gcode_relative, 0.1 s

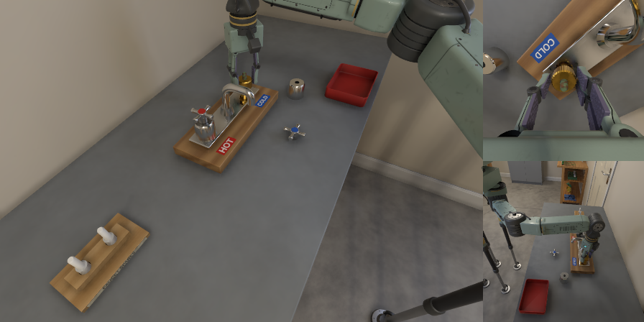R 826 -217 844, 0 0 -100, 55 83 0, 46. Base. Camera 445 287 1243, 40 -50 -77, -80 -60 -3

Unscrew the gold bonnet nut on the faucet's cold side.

G91 G1 X-0.6 Y0.1 Z-0.4 A0.0 B0.0 C-12.4 S54.3
